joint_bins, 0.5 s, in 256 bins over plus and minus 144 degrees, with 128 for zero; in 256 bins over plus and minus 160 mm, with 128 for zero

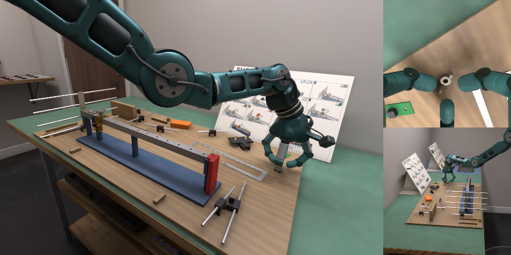R joints 30 46 49 -22 -61 -145, 576 -331 30, 0 0 -100, -49 87 0, 29, tips 0 -23 137, 20 12 136, -20 11 137. Torso joints 649. Base. Camera 64 -362 315, 78 50 -38, 56 -83 5

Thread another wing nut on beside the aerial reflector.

128 128 124 128 132 129 52 128 128 128 128 128 128 128 128 128 128 128 128 128
